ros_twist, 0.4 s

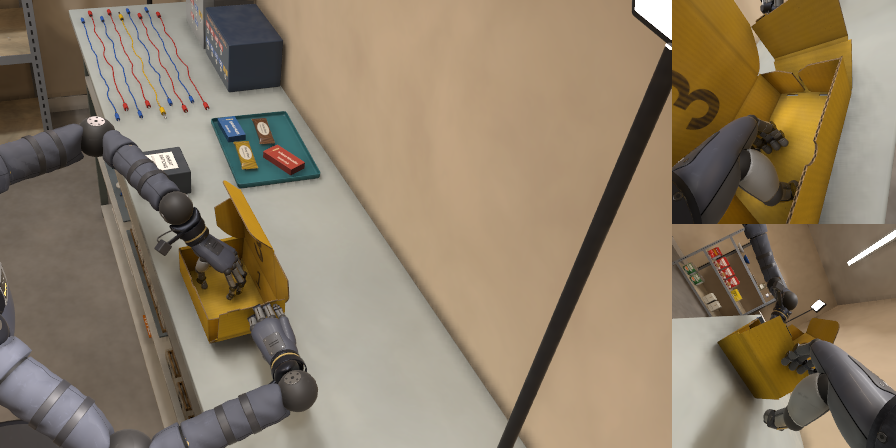R 600 -233 90, 32 64 -70, -28 77 58, 69, tips 15 5 124, 21 90 126, 4 90 125, -12 90 122, -27 91 108. L 559 -3 17, 0 0 -100, -76 65 0, 52, tips 12 -13 124, 21 -79 125, 4 -81 125, -12 -83 122, -28 -85 109. Base. Camera 215 -1194 1260, 36 68 -64, 92 -39 10

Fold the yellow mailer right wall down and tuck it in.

right_twist: {linear: {x: 0.004, y: 0.141, z: 0.003}, angular: {x: 0.33, y: -0.01, z: 0.15}}
right_gripper: {position: 0.070}
right_thumb: {thumb_x: 0.000, thumb_y: 0.000, thumb_z: 0.000}
right_index: {index_x: 0.000, index_y: 0.000, index_z: 0.000}
right_middle: {middle_x: 0.002, middle_y: -0.002, middle_z: 0.002}
right_ring: {ring_x: 0.000, ring_y: 0.000, ring_z: 0.000}
right_little: {little_x: 0.000, little_y: 0.000, little_z: 0.000}
left_twist: {linear: {x: 0.000, y: 0.000, z: 0.000}, angular: {x: 0.00, y: 0.00, z: 0.00}}
left_gripper: {position: 0.054}
left_thumb: {thumb_x: 0.000, thumb_y: 0.000, thumb_z: 0.000}
left_index: {index_x: 0.000, index_y: 0.000, index_z: 0.000}
left_middle: {middle_x: 0.000, middle_y: 0.000, middle_z: 0.000}
left_ring: {ring_x: 0.000, ring_y: 0.000, ring_z: 0.000}
left_little: {little_x: 0.000, little_y: 0.000, little_z: 0.000}
cmd_vel: {linear: {x: 0.000, y: 0.000}, angular: {z: 0.000}}
